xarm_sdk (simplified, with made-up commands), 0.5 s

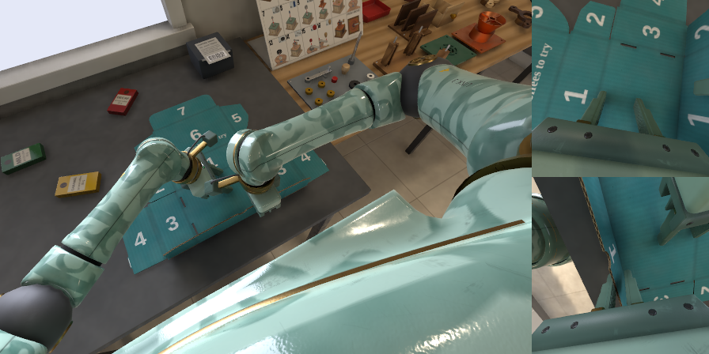R 324 -133 55, 2 0 -100, 100 -1 2, 16. L 441 -90 18, 0 -50 -86, -100 1 -1, 49. Base. Head -30 61. Camera 110 -32 611, 42 -24 -88, -49 -87 0
right.set_servo_cartesian([324.1, -132.7, 55.0, 179.1, 0.0, 89.7])
right.set_gripper_position(123)
left.set_servo_cartesian([440.9, -90.3, 18.1, -179.5, -30.1, -90.6])
left.set_gripper_position(379)
base.move(0.0, 0.0, 0.0)
head.move(-29.6, 61.1)

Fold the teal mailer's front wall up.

right.set_servo_cartesian([323.0, -133.3, 51.4, 179.6, -0.3, 89.6])
right.set_gripper_position(0)
left.set_servo_cartesian([438.2, -90.4, 7.8, -179.4, -29.6, -90.8])
left.set_gripper_position(386)
base.move(-0.1, 0.0, 0.0)
